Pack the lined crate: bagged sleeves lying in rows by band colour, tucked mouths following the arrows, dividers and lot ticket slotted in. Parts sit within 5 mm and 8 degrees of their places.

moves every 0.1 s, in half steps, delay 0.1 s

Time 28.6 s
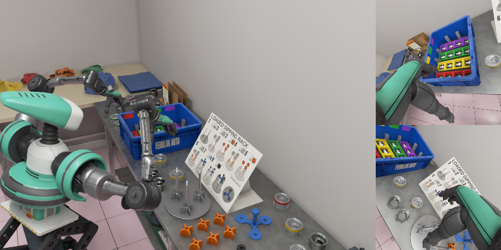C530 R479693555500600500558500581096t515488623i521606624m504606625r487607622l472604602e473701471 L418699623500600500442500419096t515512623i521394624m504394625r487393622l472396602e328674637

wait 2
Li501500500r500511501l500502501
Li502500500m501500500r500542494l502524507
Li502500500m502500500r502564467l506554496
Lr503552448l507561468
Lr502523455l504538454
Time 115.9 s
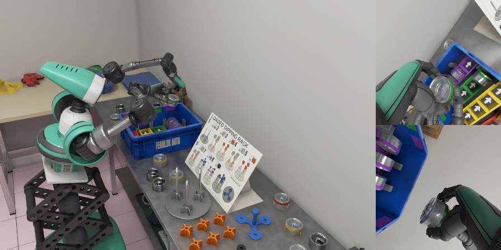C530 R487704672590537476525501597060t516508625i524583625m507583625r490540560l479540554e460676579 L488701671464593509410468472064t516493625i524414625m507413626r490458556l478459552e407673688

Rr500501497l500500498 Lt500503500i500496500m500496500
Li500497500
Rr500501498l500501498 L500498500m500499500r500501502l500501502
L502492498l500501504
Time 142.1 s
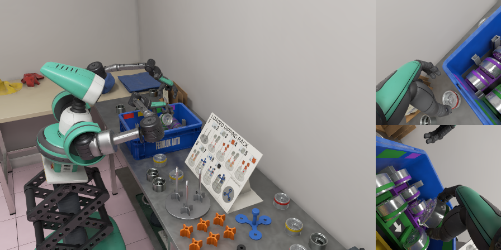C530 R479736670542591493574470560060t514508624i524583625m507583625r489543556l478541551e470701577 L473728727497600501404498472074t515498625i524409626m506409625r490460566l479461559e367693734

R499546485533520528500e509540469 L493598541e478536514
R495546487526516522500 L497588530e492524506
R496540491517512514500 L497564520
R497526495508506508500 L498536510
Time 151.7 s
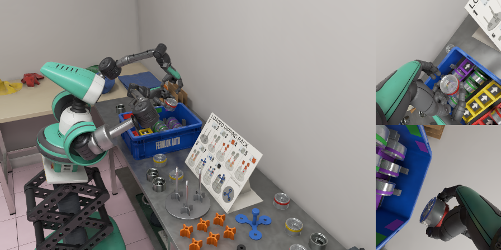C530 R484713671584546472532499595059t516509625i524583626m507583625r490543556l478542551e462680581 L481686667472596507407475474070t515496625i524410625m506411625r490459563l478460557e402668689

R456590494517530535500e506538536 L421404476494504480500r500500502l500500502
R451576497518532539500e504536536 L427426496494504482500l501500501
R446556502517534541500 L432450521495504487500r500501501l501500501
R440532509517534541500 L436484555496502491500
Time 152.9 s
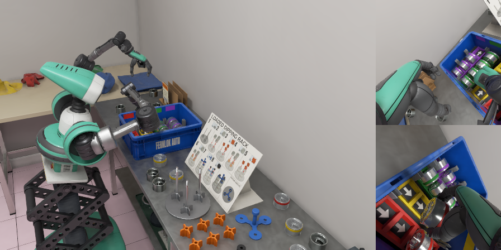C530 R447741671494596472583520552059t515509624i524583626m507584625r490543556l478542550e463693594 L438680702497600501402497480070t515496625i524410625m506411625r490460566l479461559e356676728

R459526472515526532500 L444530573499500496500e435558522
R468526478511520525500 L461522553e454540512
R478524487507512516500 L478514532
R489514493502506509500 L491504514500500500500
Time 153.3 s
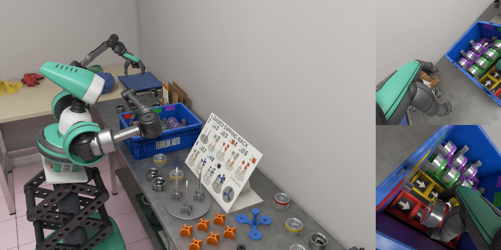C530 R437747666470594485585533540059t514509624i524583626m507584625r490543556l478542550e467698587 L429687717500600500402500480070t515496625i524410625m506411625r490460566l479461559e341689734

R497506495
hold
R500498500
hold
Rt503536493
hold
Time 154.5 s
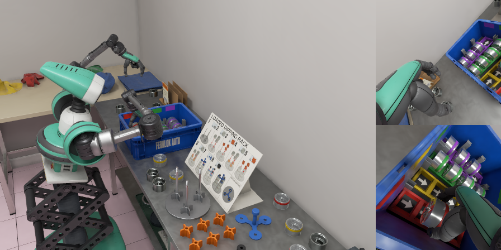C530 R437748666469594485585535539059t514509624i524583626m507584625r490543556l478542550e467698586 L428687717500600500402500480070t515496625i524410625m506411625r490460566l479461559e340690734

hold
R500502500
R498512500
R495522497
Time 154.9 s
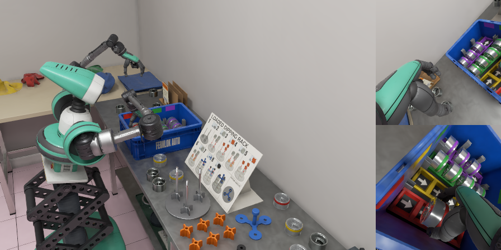C530 R437749666469594485585534539059t515509624i524583626m507584625r490543556l478542550e468699586 L428687717500600500402500480070t515496625i524410625m506411625r490460566l479461559e340690734

R493532494
R495532495
R495524497
R496512499502500498500t501519498i499490499m500491498
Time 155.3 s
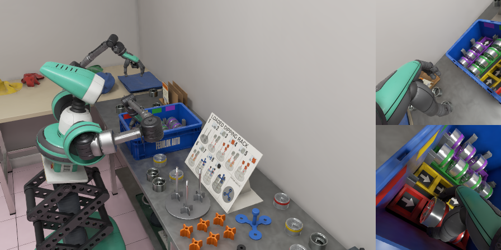C530 R436756665469594485585535539059t515509624i524584626m507584625r490543556l478542550e468702586 L428687717500600500402500480070t515496625i524410625m506411625r490460566l479461559e341690734

Rt500499500i500499500m500499500
Ri500501500m500501500
Rt500499500i500502500m500501500
R500498500t500499500i500502500m500502500
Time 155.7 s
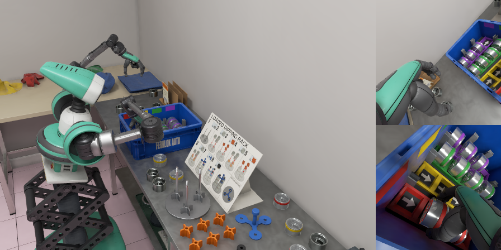C530 R436757665469594486585534540064t515506624i524585626m507585626r490543556l478542550e468702586 L428687717500600500402500480070t515496625i524410625m506411625r490460566l479461559e340690734

Rt500499500i500503500m500502500
R500496500t500496500i500503500m500503500r500498504l500499503
R502486500t500498500i500501500m500501500
R509468496t499500500r500498507l501498506
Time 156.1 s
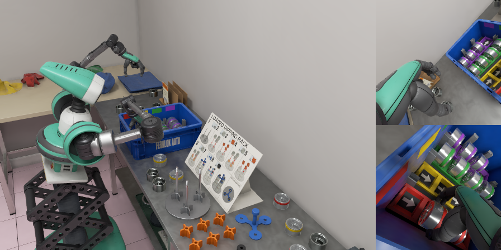C530 R436756665469594486585534540069t515504624i524588626m507588626r490542557l478541552e468702586 L428687717500600500402500480070t515496625i524410625m506411625r490460566l479461559e340690734

R523452491t500502500r500500504l501499503
R542438479500502500500r500500503
R559428464498504498500t500502500r500500502l500500502e506468448
R575426452498504498500e505468435
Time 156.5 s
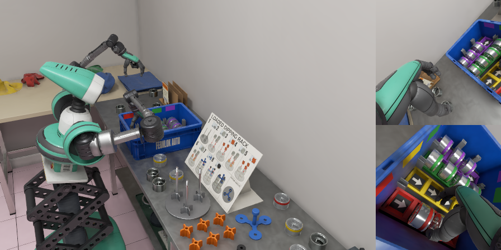C530 R442745662469594487586534539068t515505624i524588626m507588626r490541563l479540556e469699582 L428687717500600500402500480070t515496625i524410625m506411625r490460566l479461559e340690734

R585426444499506496500r500500502
R588428440501506496500r500500502l500500502
R588430438500506498500
R590428441498506498500r500499501
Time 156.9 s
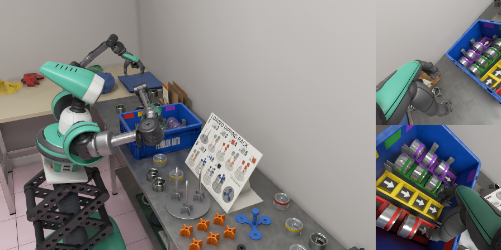C530 R462728648471595488588531535067t515506624i524588626m507588626r490541565l478539559e469694564 L428687717500600500402500480070t515496625i524410625m506411625r490460566l479461559e340690734

R590428441499506496500l501500501
R588428440499506496500
R588428438499506496500e489484458
R588430438499506496500e487478466
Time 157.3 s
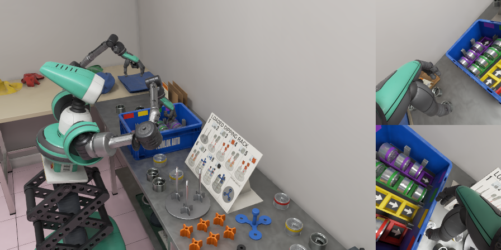C530 R478715637472595489590530532067t515506624i524588626m507588626r490540566l479539560e468692556 L428687717500600500402500480070t515496625i524410625m506411625r490460566l479461559e340690734

R587436436499508496500
R584448429500512492500
R580466420500518490500
R576484411501526486500
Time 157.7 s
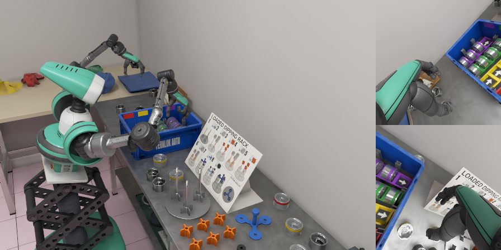C530 R498703620476597492594525524067t515506624i524588626m507588626r490540566l479539560e465689547 L428687717500600500402500480070t515496625i524410625m506411625r490460566l479461559e341690734

R572502402502532482500e482514434
R569514397503536480500e478520427
R567518394503536480500e478526433
R567524394502532482500e477528439
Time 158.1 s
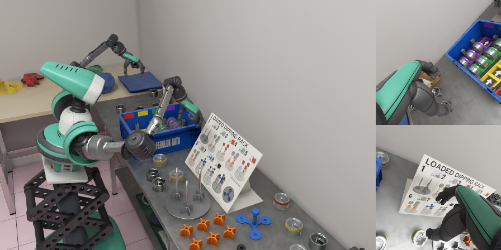C530 R512705599488599498599512500067t515506624i524588626m507588626r490540566l479539560e461693533 L428687717500600500402500480070t515496625i524410625m506411625r490460566l479461559e341690734

R565526396500530484500e474526443
R559524405499526485500
R549520419501522488500
R534516440500514490500
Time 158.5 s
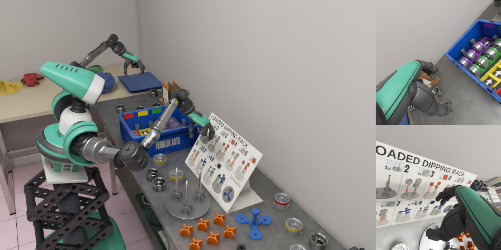C530 R525710579497600500598503481067t515506624i524588626m507588626r490540566l479539560e456698523 L428687717500600500402500480070t515496625i524410625m506411625r490460566l479461559e341690734

R520510466499508494500
R509504486
R503500497
hold
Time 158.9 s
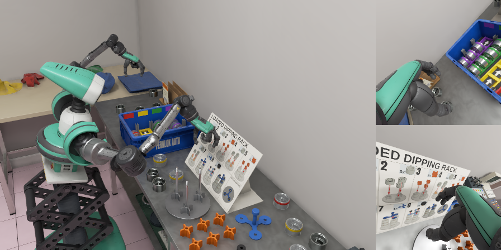C530 R528712574500600500597500477067t515506624i524588626m507588626r490540566l479539560e455700521 L428687717500600500402500480070t515496625i524410625m506411625r490460566l479461559e341690734

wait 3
R500500502
R500502502
hold
hold
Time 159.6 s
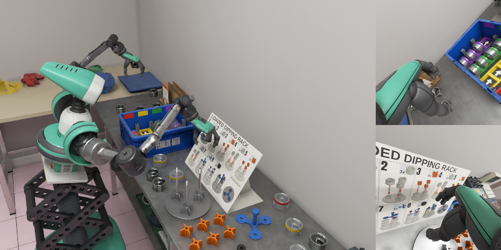C530 R528712574500600500597500477067t515506624i524588626m507588626r490540566l479539560e455700521 L428687717500600500402500480070t515496625i524410625m506411625r490460566l479461559e341690734

hold
B500498500
B500494500
B500487500
B500479500
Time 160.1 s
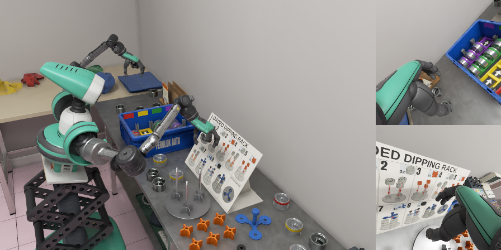C530 R528712574500600500597500477067t515506624i524588626m507588626r490540566l479539560e455700520 L428687717500600500402500480070t515496625i524410625m506411625r490460566l479461559e341690733

B500472500
B501465500
B501459500
B501453500
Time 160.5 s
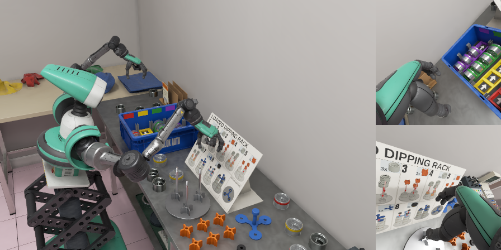C530 R534712562500600500597500477067t515506624i524588626m507588626r490540566l479539560e462700506 L434687705500600500402500480070t515496625i524410625m506411625r490460566l479461559e348690720

B500449500
B500444500
B500440500
B501437500
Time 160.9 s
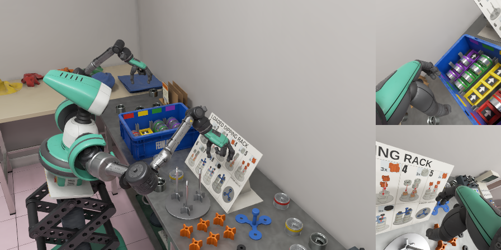C530 R544712542500600500597500477067t515506624i524588626m507588626r490540566l479539560e473700486 L444687685500600500402500480070t515496625i524410625m506411625r490460566l479461559e358690699

B501435500
B501433499
B501432499
B501432500
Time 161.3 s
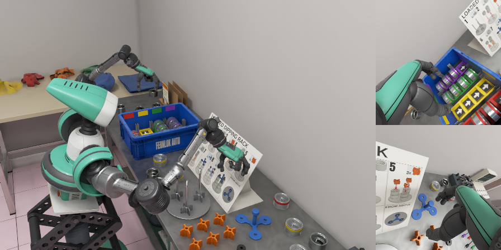C530 R557712517500600500597500477067t515506624i524588626m507588626r490540566l479539560e485700461 L457687661500600500402500480070t515496625i524410625m506411625r490460566l479461559e371690674

B500433500
B500434500
B501436500
B501440500
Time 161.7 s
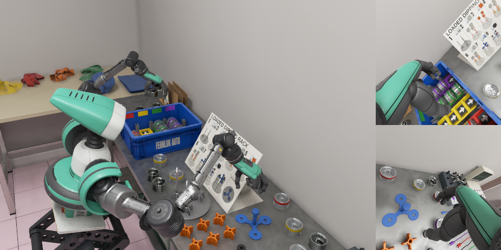C530 R568712495500600500597500477067t515506624i524588626m507588626r490540566l479539560e495700442 L468687638500600500402500480070t515496625i524410625m506411625r490460566l479461559e381690655

B501444500
B500448500
B500453500
B500459499
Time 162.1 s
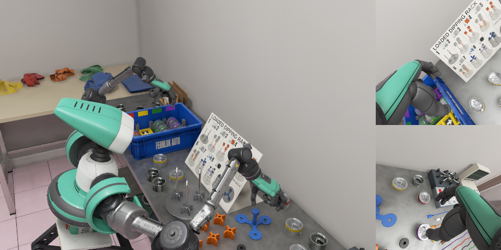C530 R579712474500600500597500477067t515506624i524588626m507588626r490540566l479539560e506700421 L479687617500600500402500480070t515496625i524410625m506411625r490460566l479461559e392690634

B501465499
B501471500
B500478501
B500486500
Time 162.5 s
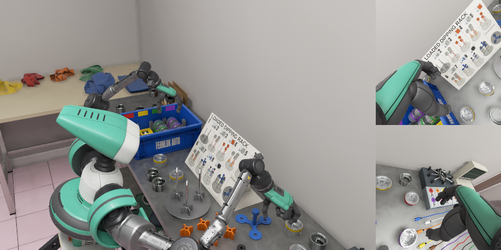C530 R586712459500600500597500477067t515506624i524588626m507588626r490540566l479539560e512700407 L487687603500600500402500480070t515496625i524410625m506411625r490460566l479461559e399690620

L495500503 B500493500
hold
hold
hold
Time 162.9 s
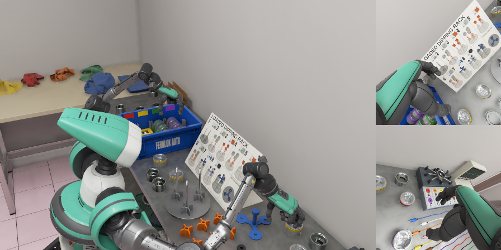C530 R587712456500600500597500477067t515506624i524588626m507588626r490540566l479539560e514700403 L488687599500600500402500480070t515496625i524410625m506411625r490460566l479461559e400690617

hold
hold
hold
hold
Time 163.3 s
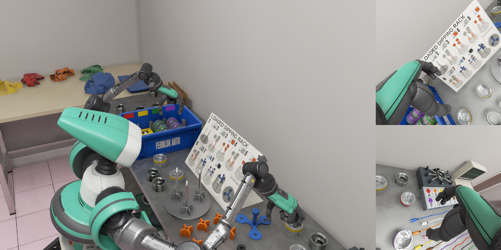C530 R587712456500600500597500477067t515506624i524588626m507588626r490540566l479539560e514700403 L488687600500600500402500480070t515496625i524410625m506411625r490460566l479461559e400690617

R505510503t500499500i499501500m500502500
R515524507t500496500i499503500m500504500
R529548515
R544570522
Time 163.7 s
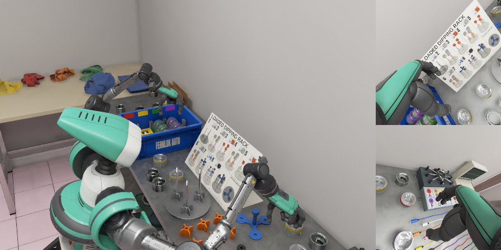C530 R589714457500600500597500477069t515505624i524589626m507589626r490540566l479539560e515701404 L488687600500600500402500480070t515496625i524410625m506411625r490460566l479461559e400690617

R557588530
R562598535
R561602537e524516536
R557596536
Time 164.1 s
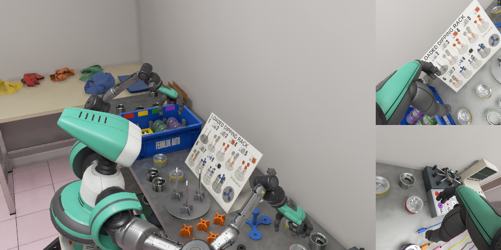C530 R600731463499600500597500477074t515502624i523591626m507591626r490540566l479539560e519704409 L488687600500600500402500480070t515496625i524410625m506411625r490460566l479461559e400690617

R545578529
R530562521
R516536510
R505516503
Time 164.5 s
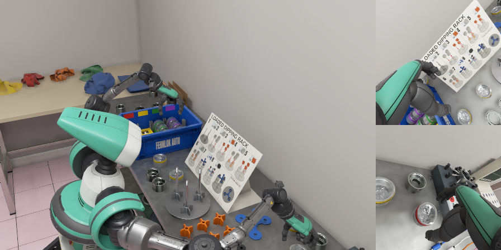C530 R610749469499600499597500477074t515502624i523591626m507591626r490540566l479539560e524708417 L488687600500600500402500480070t515496625i524410625m506411625r490460566l479461559e400690617

hold
hold
hold
R502510498
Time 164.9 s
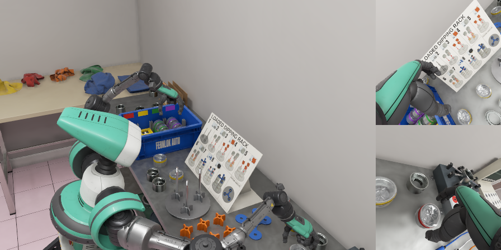C530 R610750469500600500597500476074t515502624i523591626m507591626r490540566l479539560e524709417 L488687600500600500402500480070t515496625i524410625m506411625r490460566l479461559e400690617

R505522497
R507536495
R507542497502500500500
R504534499
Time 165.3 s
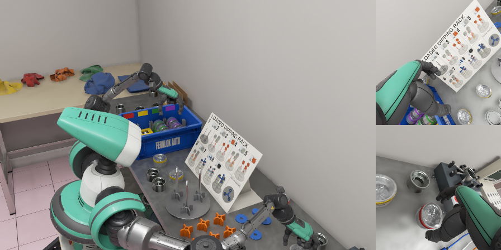C530 R611755468500600500597500476074t515502624i523591626m507591626r490540566l479539560e524710417 L488687600500600500402500480070t515496625i524410625m506411625r490460566l479461559e400690617

R500520498t500503500i500499500m500497500
R500508498t500505500i500497500m500495500
Rt500505500
Rt500505500i500497500m500495500
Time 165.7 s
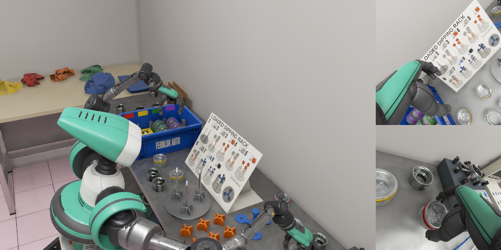C530 R612760468500600500597500476068t515505624i523589626m507588626r490540566l479539560e524712417 L488687600500600500402500480070t515496625i524410625m506411625r490460566l479461559e400690617

Rt500505500i500497500m499500500
Ri500497500
R498498502t500499500i500497500
Rt500501500i500501500m500499500
Rt501508500i500497500m500495499r500500499l500500499
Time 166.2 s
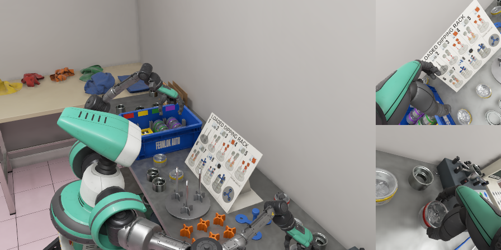C530 R612760468500600500597500476064t515509624i523586626m506588626r490540566l479539560e524712417 L488687600500600500402500480070t515496625i524410625m506411625r490460566l479461559e400690617

Rt501516499i500494500m500492499r500500497l500500497
Rt501520498i500491500m500490499 L500500498
R500490500r500500497 L509500490498496498500
R498478502i499490499m500489498r500500497l501501498 L519502480497492493500
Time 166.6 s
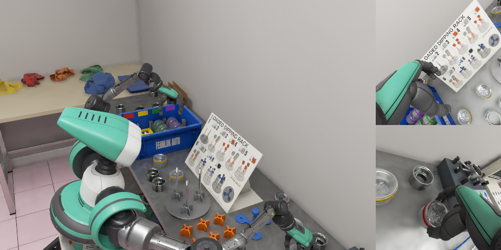C530 R612760468500600500597500476060t515511624i524586626m506587625r490540563l479539557e524712417 L488687600500600500402500480070t515496625i524410625m506411625r490460566l479461559e400690617

R489458514502500502500t501519498l501501498 L536504459497484487500
R475442527505500505500r500500497l501501498e503476507 L551506438494476482500t500502500i499498500m500498500
R460428548508500508500r500500497l500500498e505472513 L567508421493470478500
R447426562509502512500e504472517 L576510411491466475500
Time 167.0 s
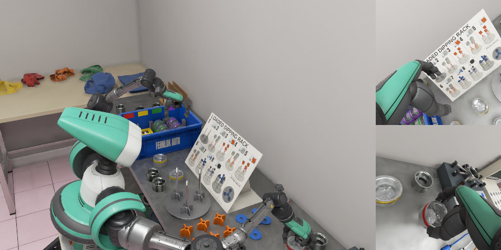C530 R609751472497600503597503476060t515511625i524585625m506586625r490540560l479541555e524710418 L497688589510599497406508467072t515497625i524409625m506410625r490460566l479461559e404688616

R435428575513502515500r500501498l500500498e508474527 L581510406490464473500
R432432581514502518500e509478531 L582510404490462471500
R430434582518500521500e510476535 L582510404490462471500e583446460
R430434582519500523500r499501499l500501498e509476539 L582510404490464471500e590444447
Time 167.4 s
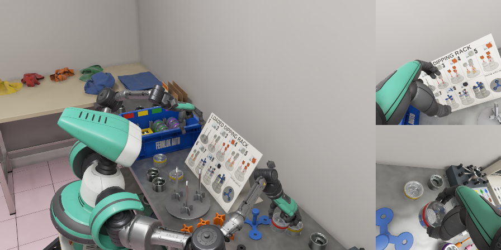C530 R595737489487598512596516476060t515511625i524585625m506586625r491541558l479540553e526704422 L515690570530595496421522443074t515498625i523409625m506409625r490460566l479461559e417679612

R430432580521502525500e507474541 L583508406488464471500e597446434
R428434580522502528500e508478545 L581512406488464473500e602454421
R430434580524502530500t500520498r500501499e506480545 L578512409490464473500e601464410
R430434580524500528500e506482546 L573510414492468473500e593476407
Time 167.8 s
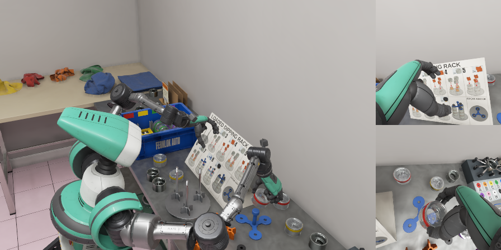C530 R580724507470591528591536480060t515511625i524585625m506586625r490541557l478541551e528700430 L533692550548588499444530423074t515498625i523409625m506409625r490460566l479461559e437668598

R430434580523500526500e504482546 L557508431492474480500e572488420
R428436582519502525500e501480549 L537504453495482485500
R430436580517502522500e500478553 L518502477498490491500
R433438579516500518500e497482549 L506498491
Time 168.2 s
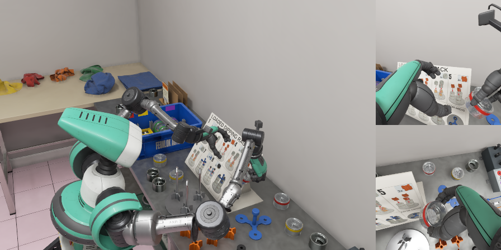C530 R566710524454579541582555486060t514511625i524585625m506587625r490542556l478541551e529696440 L544694537559581504462532413074t515498625i523409625m506409625r490460566l479461559e452664581

R444450563513500515500e496484542
R458462548509502512500e496490534
R475474527506502508500e496492518
R487488511503500503500t503519498r500501499
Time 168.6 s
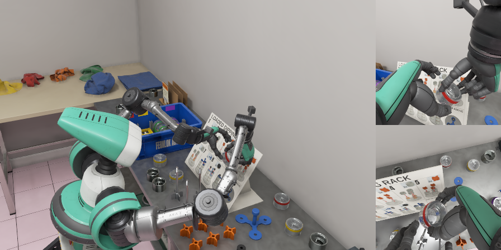C530 R555700538447570548576564490060t514511625i524585625m506587625r490542556l478541551e528692450 L544694537559580504463532413074t515498625i523409625m506409625r490460566l479461559e453664579

hold
R498498500502500500500
R500498500
hold
